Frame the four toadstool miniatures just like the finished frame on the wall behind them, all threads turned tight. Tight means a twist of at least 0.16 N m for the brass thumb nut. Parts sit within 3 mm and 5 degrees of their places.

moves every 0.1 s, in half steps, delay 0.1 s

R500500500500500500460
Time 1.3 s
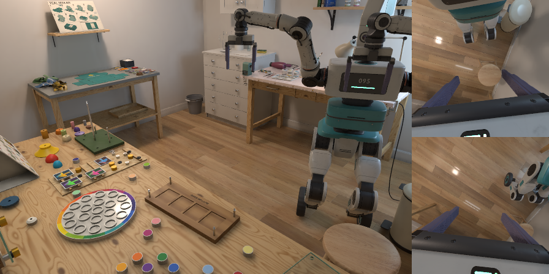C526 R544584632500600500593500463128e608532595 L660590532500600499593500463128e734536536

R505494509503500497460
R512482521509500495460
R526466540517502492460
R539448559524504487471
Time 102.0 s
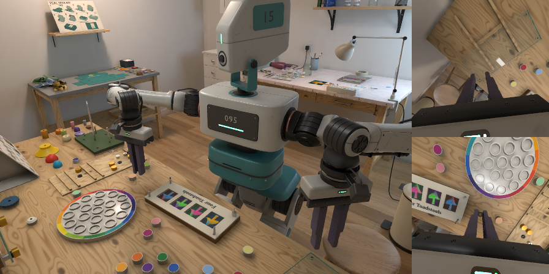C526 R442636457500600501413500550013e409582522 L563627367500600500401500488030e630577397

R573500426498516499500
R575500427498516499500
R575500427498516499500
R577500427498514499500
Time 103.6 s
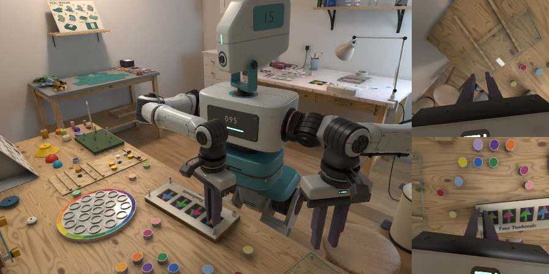C526 R502641401500600500442500582013e455577459 L563627367500600500401500488030e630577397

R501504498
hold
hold
hold
R500504500
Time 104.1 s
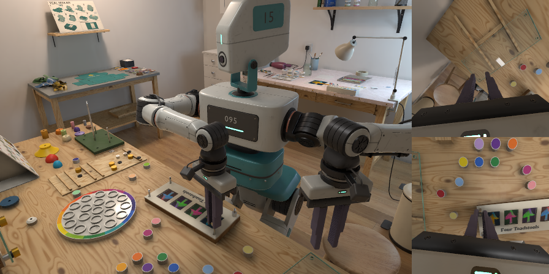C526 R502641401500600500442500581013e455577459 L563627367500600500401500488030e630577397

R500508500
R500510500
R500510500
R500510500
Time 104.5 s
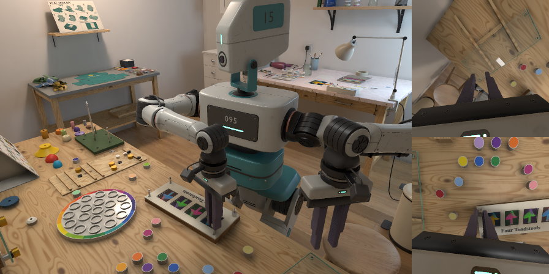C526 R502643401500600500442500581013e455578459 L563627367500600500401500488030e630577397

R500510500
R500512500
R500512500
R500510500
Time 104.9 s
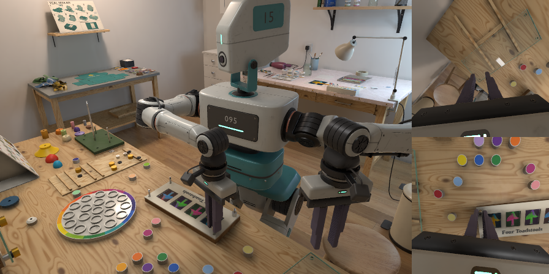C526 R502645401500600500442500581013e454579458 L563627367500600500401500488030e630577397

R500514500
R500500500
hold
hold
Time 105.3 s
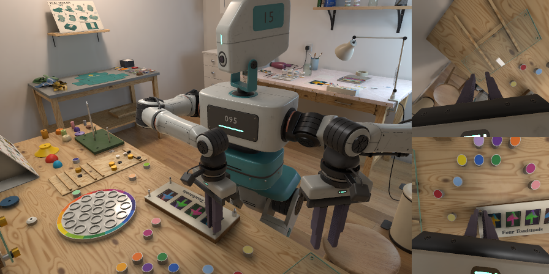C526 R502645401500600500442500581013e454579458 L563627367500600500401500488030e630577397

hold
hold
hold
R500500500500500500510
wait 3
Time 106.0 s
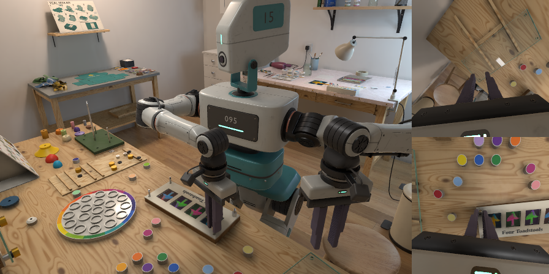C526 R502645401500600500442500581023e454579458 L563627367500600500401500488030e630577397

R500496500
R500480500
R492464507
R470458528
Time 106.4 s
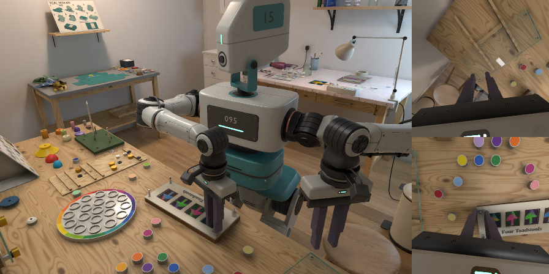C526 R502642401500600500442500581023e454577459 L563627367500600500401500488030e630577397

R445462548
R430478563500502500500
R421492572
R420498574
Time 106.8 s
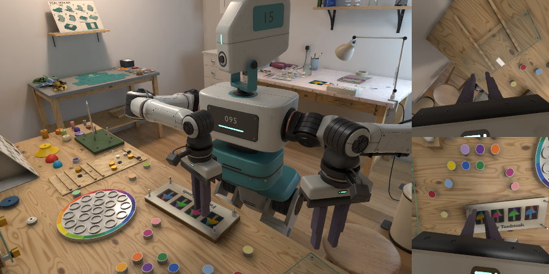C526 R490636412500600499442501582023e437574471 L563627367500600500401500488030e630577397

R420500574503502499500
R420502575
R420502575
R420502575
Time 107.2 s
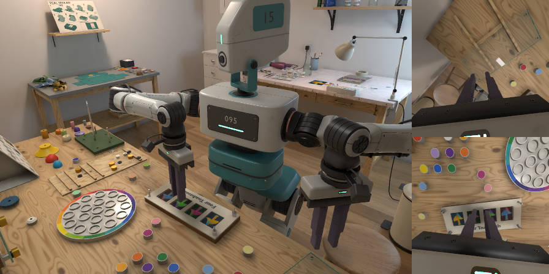C526 R472636429500600499443501582023e421576489 L563627367499600500401499488030e630577397

R421502576
R421500576502502501500
R423500577
R426500576
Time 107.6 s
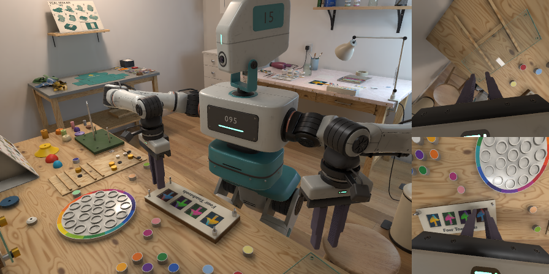C526 R452636448500600499444501583023e412579511 L563627367499600500401499488030e630577397

R425500578
R425500578
R426500581502502501500
R428500581e508514603
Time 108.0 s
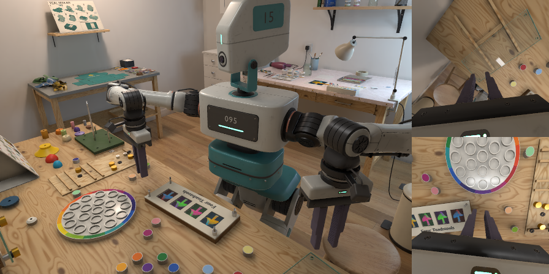C526 R437636463501600499444501583023e409584535 L563627367499600500401499488030e630577397

R430500582
R433500584
R434500587
R438500588502502501500
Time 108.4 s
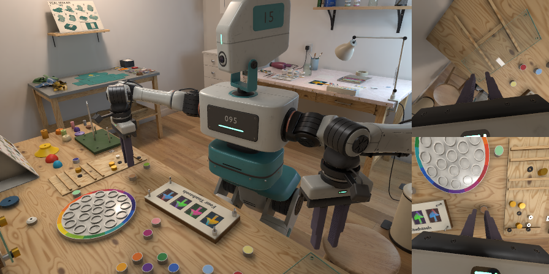C526 R420636484500600499445501583023e414589557 L563627367500600500401500488030e630577397

R442502590
R444502593
R448502595
R452510595500502500500
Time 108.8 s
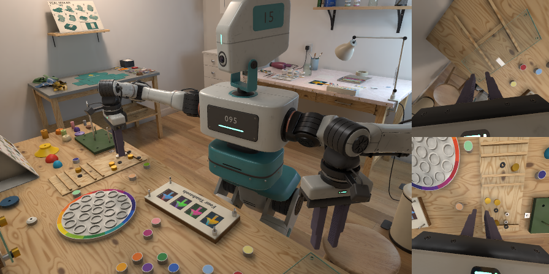C526 R407636505500600500445501584023e423595574 L563627367500600500401500488030e630577397

R458522588
R467538568e541522541
R479548546e531520529
R489542524
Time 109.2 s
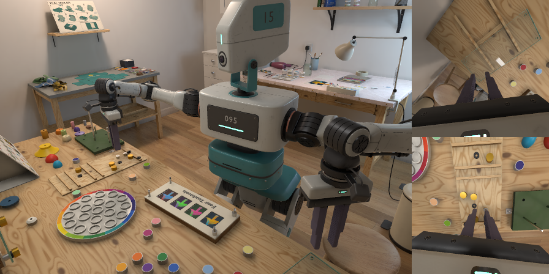C526 R400642519501600499446501584023e433600584 L563627367500600500401500488030e630577397

R496528509
R497514501
R500504500
hold
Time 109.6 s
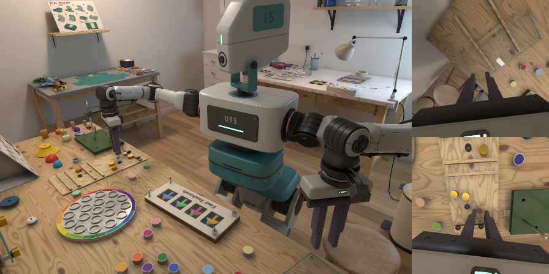C526 R399648522501600500446501584023e434600585 L563627367500600500401500488030e630577397

hold
R501506498
R501514498
R501520498
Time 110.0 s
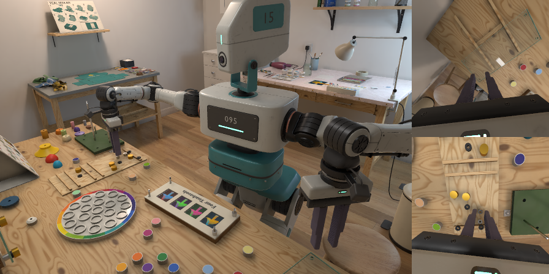C526 R399649521500600500446501584023e434600586 L563627367500600500401500488030e630577397

R501520498
R500518500
R500512500
R500508500
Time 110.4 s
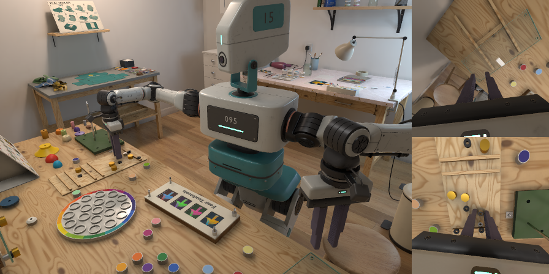C526 R399653521500600500446501584023e435600586 L563627367500600500401500488030e630577397

hold
hold
R500500500502500501484
hold
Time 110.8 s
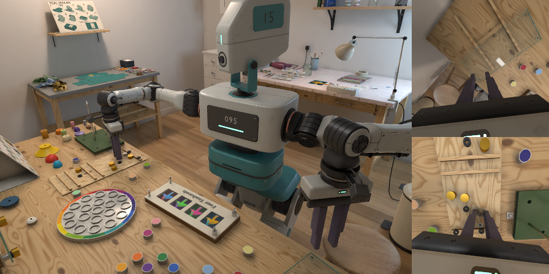C526 R399654521500600500446500584023e435600586 L563627367500600500401500488030e630577397

R500500500500500500500
hold
hold
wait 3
R500486500
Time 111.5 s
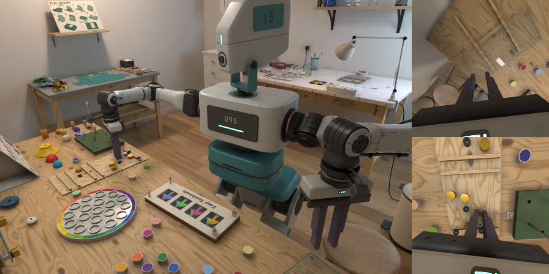C526 R399654521500600500446500584013e435600586 L563627367500600500401500488030e630577397

R501468498
R507444490
R514430480
R530438459
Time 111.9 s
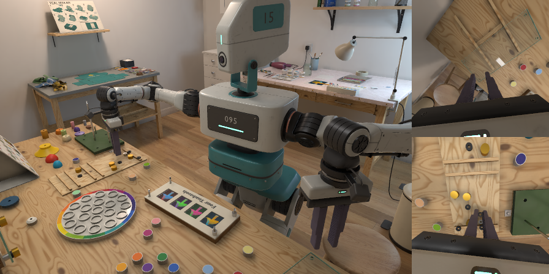C526 R401644520500600500446500584013e432599583 L563627367500600500401500488030e630577397

R546454437
R554474424
R560490417
R561498418
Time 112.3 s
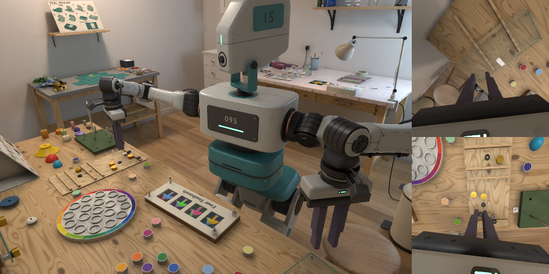C526 R413636503500600501446499584013e422595572 L563627367500600500401500488030e630577397

R561500418
R562500421e465472431
R566500422
R567500425
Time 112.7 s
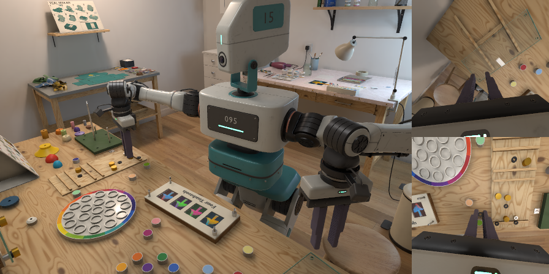C526 R427635485500600501446499584013e414589556 L563627367500600500401500488030e630577397

R572502429
R576500434
R582500441e490470412
R589500455498500499500
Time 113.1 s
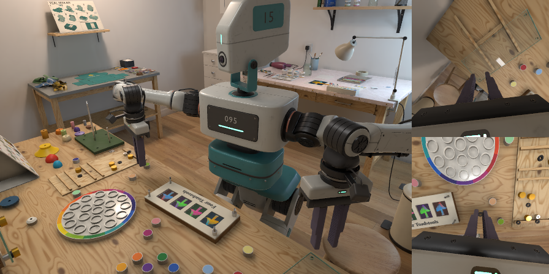C526 R442636472500600501446499584013e410583536 L563627367500600500401500488030e630577397

R589502468
R580510479
R563518487
R538522493
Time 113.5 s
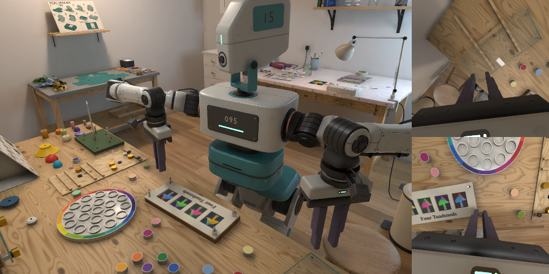C526 R462638466500600500446500584013e410579520 L563627367500600500401500488030e630577397

R519520498
R507512499
hold
hold
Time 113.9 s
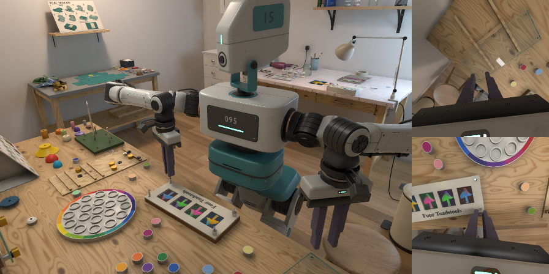C526 R464641465500600500446500584013e410579518 L563627367500600500401500488030e630577397

hold
R500502500
R499506502
R497510501
R498512499
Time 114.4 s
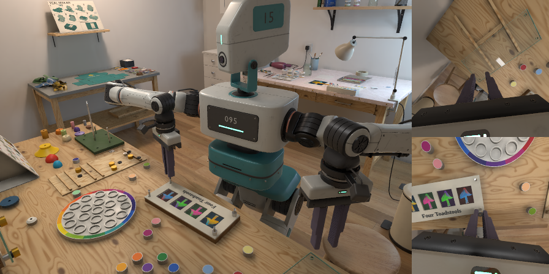C526 R464642465500600500446500584013e410580518 L563627367500600500401500488030e630577397

R500510500
R502510501
R500510500
R500512500
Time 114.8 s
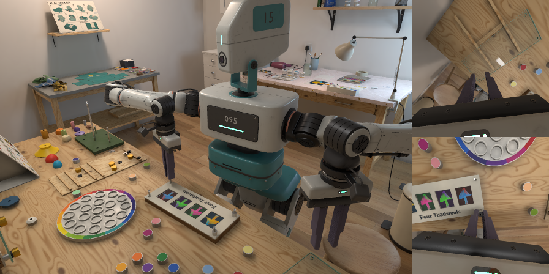C526 R464644465500600500446500584013e410581518 L563627367500600500401500488030e630577397

R500510500
R500510500
R500510500
R500510500
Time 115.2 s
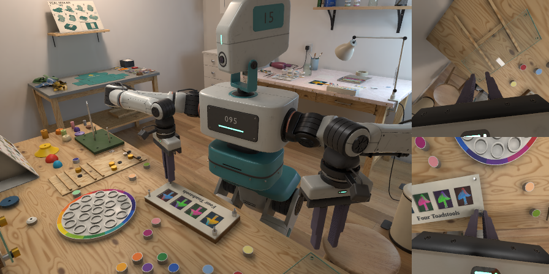C526 R464647465500600500446500584013e410582518 L563627367500600500401500488030e630577397

R500510500
R500510500
R500510500
R500510500
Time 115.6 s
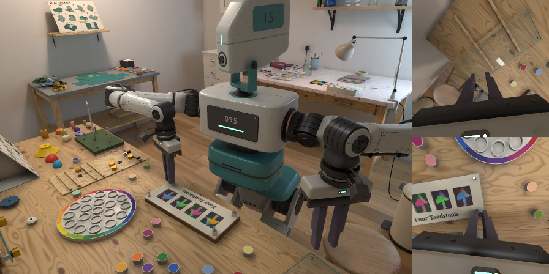C526 R464649465500600500446500584013e410584518 L563627367500600500401500488030e630577397

R500508500500500500510
hold
hold
hold
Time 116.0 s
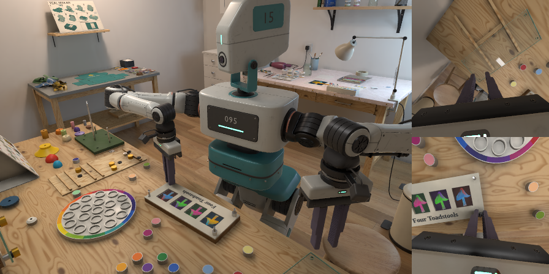C526 R464650465500600500446500584023e410584517 L563627367500600500401500488030e630577397

hold
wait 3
R500486500
R497468501
R489446504e504470515
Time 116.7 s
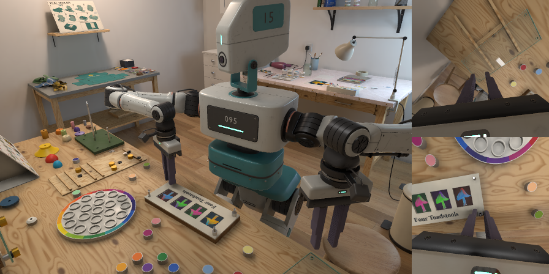C526 R463645466500600500446500584023e410583518 L563627367500600500401500488030e630577397

R473434507500498500500
R442450516500496500500
R414474525500494500500
R403490535500494500500
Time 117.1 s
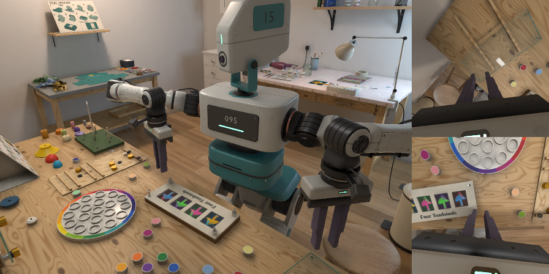C526 R449636470500600499443501582023e409581530 L563627367500600500401500488030e630577397

R406498543502494501500
R413502555502494501500
R420502565501494503500
R430500576501492503500
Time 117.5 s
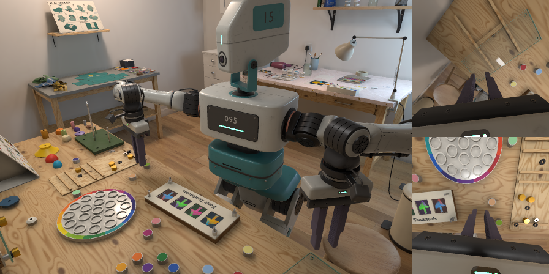C526 R432636481500600500440500580023e412588551 L563627367500600500401500488030e630577397

R436500583500492500500
R441500587500494500500
R446500590501494503500
R450500590501494503500
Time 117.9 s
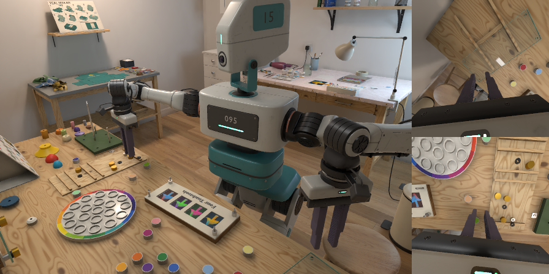C526 R417636502500600499435501576023e421594571 L563627367499600500401499488030e630577397

R454502591502494501500
R456510592502494501500e553528557
R458522587502494501500e555522553
R468536567502494501500e551504547
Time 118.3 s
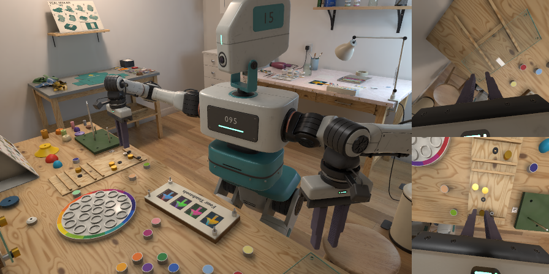C526 R409638520500600499432501574023e434599585 L563627367500600500401500488030e630577397

R477546545502494501500e543488537
R489542524e528486521
R496530509e513486510
R500516500
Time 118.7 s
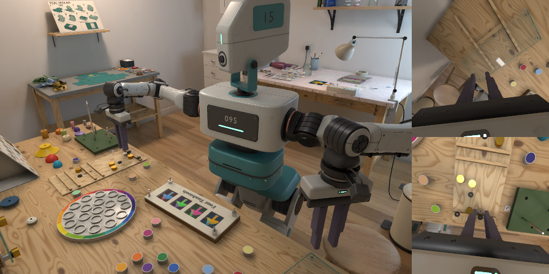C526 R406647526500600500430500572023e440596591 L563627367500600500401500488030e630577397

hold
hold
hold
R500506500
R500514500
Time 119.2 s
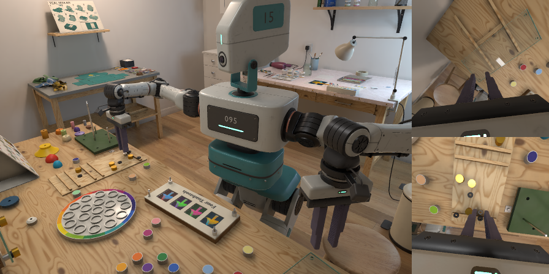C526 R406647526500600500430500572023e441596591 L563627367500600500401500488030e630577397

R499520502
R498522499
R500518500
R500514500
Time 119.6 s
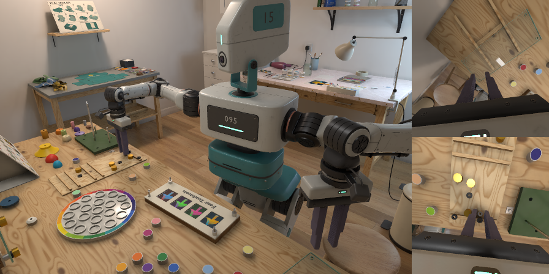C526 R405652526500600500430500572023e441596591 L563627367500600500401500488030e630577397

R500508500
hold
R500502500
R500500500500500500484
R500500500
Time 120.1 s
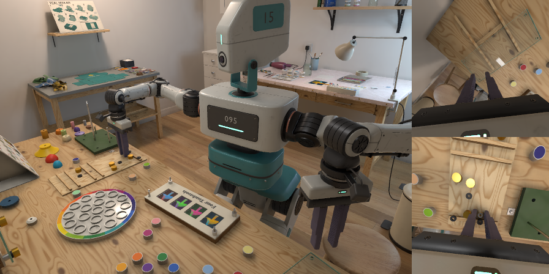C526 R405653526500600500430500572023e442596591 L563627367500600500401500488030e630577397

hold
hold
hold
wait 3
R500484500
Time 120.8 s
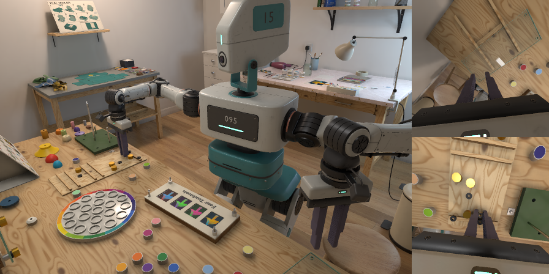C526 R405653526500600500430500572014e442596591 L563627367500600500401500488030e630577397

R499466497
R501444487500498500500
R505428474
R510436445500496500500
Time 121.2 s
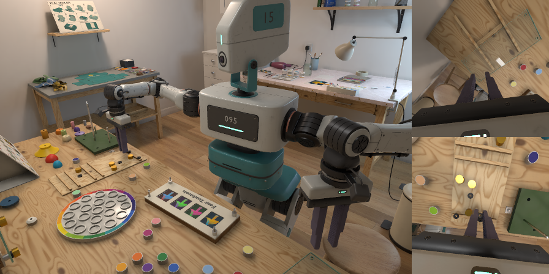C526 R406644524500600500430500571014e437595588 L563627367500600500401500488030e630577397

R514456416500496500500
R518478403500496500500
R523494401500496500500
R531500402500496500500
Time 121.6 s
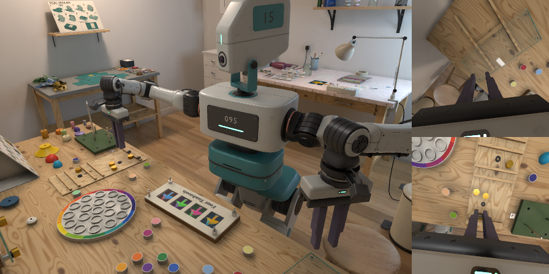C526 R410636503500600501428499569014e422594573 L563627367500600500401500488030e630577397

R538500403498496499500
R545500406498496499500
R550500409498496499500e465490414
R556500411498494499500
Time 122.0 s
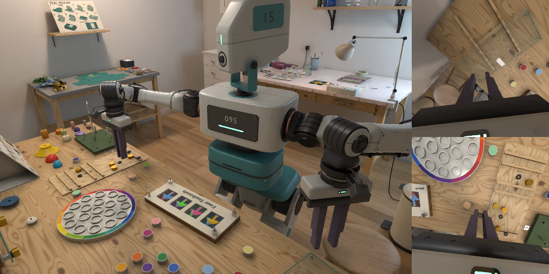C526 R420636482500600501425499567014e412593553 L563627367500600500401500488030e630577397

R558500412
R560502415500496500500
R563500419500496500500
R563502419498496499500e499480405
